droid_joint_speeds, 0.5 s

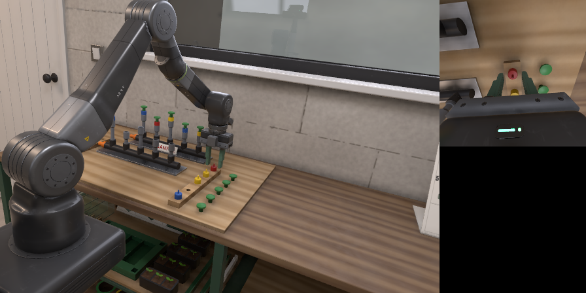R joints 8 52 72 0 57 -8, 625 -150 61, 0 0 -100, -1 -100 0, 39. Torso joints 478. Base. Camera -348 -562 508, 87 36 -34, 41 -91 10

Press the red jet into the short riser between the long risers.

[0.00, 0.04, 0.01, 0.00, -0.04, 0.00, 1.00, 0.000, 0.000, 0.000, 0.000]
